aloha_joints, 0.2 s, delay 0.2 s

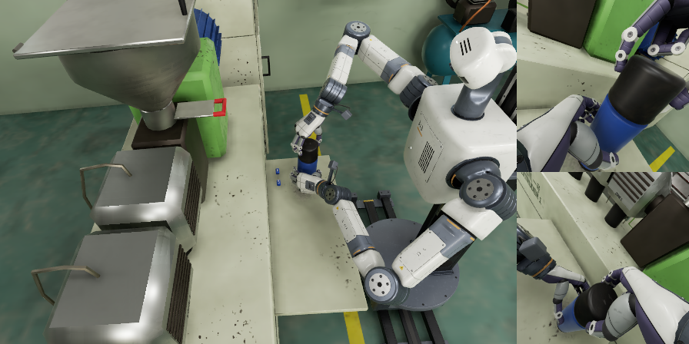R joints 117 62 -112 134 72 -58 52, 451 -171 247, -1 -1 -100, 90 44 -1, 64, tips 17 6 124, 23 86 125, 5 84 125, -10 43 56, -22 41 51. L joints 46 23 -79 108 14 -34 112, 451 -167 122, -14 -87 -47, -99 16 0, 78, tips 13 -2 124, 22 -97 126, 4 -93 126, -12 -88 122, -28 -88 109. Torso joints 525. Camera 595 689 1074, 4 -68 -74, -100 4 -8
[0.806, 0.398, -1.373, 1.890, 0.236, -0.588, 1.952, 0.81, 0.013, -0.002, 0.124, 0.022, -0.097, 0.126, 0.004, -0.093, 0.126, -0.012, -0.088, 0.122, -0.028, -0.088, 0.109, 2.042, 1.087, -1.959, 2.332, 1.256, -1.010, 0.907, 0.67, 0.017, 0.006, 0.124, 0.023, 0.086, 0.125, 0.005, 0.084, 0.125, -0.010, 0.043, 0.056, -0.022, 0.041, 0.051, 0.525]

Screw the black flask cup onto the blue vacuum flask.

[0.804, 0.370, -1.370, 1.872, 0.231, -0.600, 1.951, 0.89, 0.015, 0.005, 0.125, 0.021, -0.097, 0.125, 0.004, -0.098, 0.125, -0.012, -0.098, 0.121, -0.028, -0.097, 0.106, 2.031, 1.128, -1.963, 2.321, 1.273, -0.975, 0.854, 0.52, 0.020, 0.054, 0.112, 0.021, 0.062, 0.122, 0.005, 0.064, 0.120, -0.010, 0.043, 0.055, -0.021, 0.041, 0.051, 0.525]
